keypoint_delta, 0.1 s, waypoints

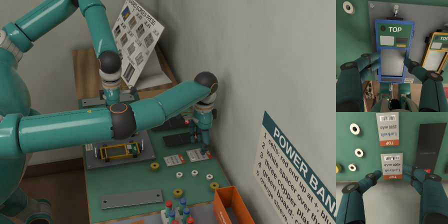R 115 817 972, -1 100 1, -28 -1 96, 45, tips 0 -32 145, 12 31 147, -12 30 147. L -179 811 1083, -1 100 -1, 25 0 -97, 51, tips 0 34 146, 12 -34 147, -12 -34 147. Base. Camera 1690, 1 58 82, 100 -1 0

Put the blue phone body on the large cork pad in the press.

R500502500502501495499501503t500499500i500500500m500501500 L500499500497499514505499486t500488497i500509498m500510498 B500500500
